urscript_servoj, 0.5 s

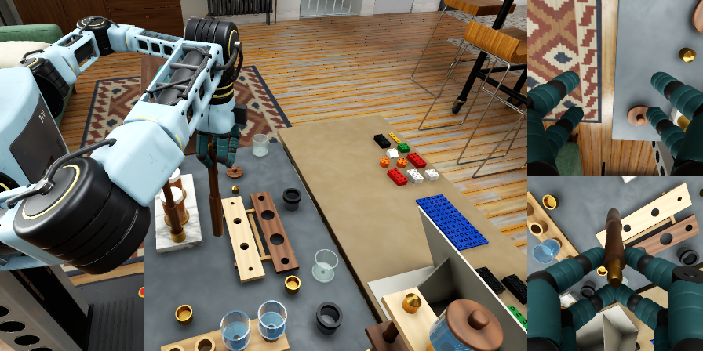R joints 117 31 -91 91 114 -103 0, 456 -111 336, -1 -2 -100, 47 88 -2, 12, tips 19 -14 130, 19 14 130, -19 5 127, -19 -5 127. L joints 106 73 -109 105 -87 86 -56, 453 361 150, 0 0 -100, 6 -100 0, 61, tips 19 39 131, 19 -39 131, -19 -39 131, -19 39 131. Torso joints 583. Base. Camera 408 -603 731, 20 72 -67, 97 -25 2
servoj([2.0418, 0.5492, -1.5962, 1.5848, 1.9824, -1.8004, -0.0027]) # right
rq_move(228) # right
set_thumb([0.019, -0.014, 0.130]) # right
set_index([0.019, 0.014, 0.130]) # right
set_middle([-0.019, 0.005, 0.127]) # right
set_ring([-0.019, -0.005, 0.127]) # right
servoj([1.8512, 1.2728, -1.8945, 1.8240, -1.5112, 1.4978, -0.9785]) # left
rq_move(116) # left
set_thumb([0.019, 0.039, 0.131]) # left
set_index([0.019, -0.039, 0.131]) # left
set_middle([-0.019, -0.039, 0.131]) # left
set_ring([-0.019, 0.039, 0.131]) # left
set_torso([0.583])
set_base([0.000, 0.000, 0.0000])

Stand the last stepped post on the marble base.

servoj([2.0769, 0.1249, -1.6097, 1.2904, 2.0451, -1.7319, 0.4987]) # right
rq_move(255) # right
set_thumb([0.019, 0.006, 0.121]) # right
set_index([0.019, -0.017, 0.113]) # right
set_middle([-0.019, -0.014, 0.115]) # right
set_ring([-0.019, 0.014, 0.115]) # right
servoj([1.8514, 1.2725, -1.8937, 1.8231, -1.5097, 1.4981, -0.9791]) # left
rq_move(115) # left
set_middle([-0.019, -0.040, 0.131]) # left
set_base([0.000, 0.000, 0.0002])
